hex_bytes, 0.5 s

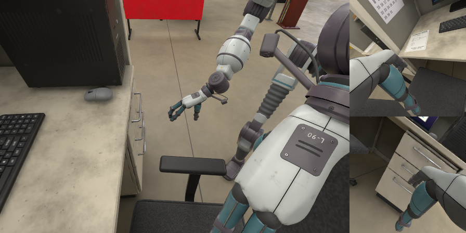R 79 680 659, -25 97 -7, -93 -26 -26, 119, tips 21 -14 152, 30 128 154, 6 130 155. L 114 280 93, 0 100 0, 63 0 77, 119, tips 21 13 152, 30 -130 154, 6 -130 154. Camera 782, 3 71 70, 100 -4 0

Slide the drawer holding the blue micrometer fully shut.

done
